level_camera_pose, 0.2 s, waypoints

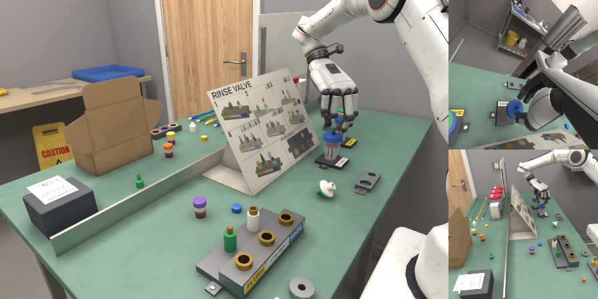R 326 321 849, 0 100 -1, 37 -1 -93, 33, tips 21 39 176, 33 94 178, 9 94 178, -14 57 94, -31 56 85. Base. Camera 452, -1 42 91, 100 3 0
R581580462500600499537499407033t500500500i500500500m500500500r500500500l500500500 B500500500

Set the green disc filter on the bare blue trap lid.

R581579462500600499537499407034t500499500
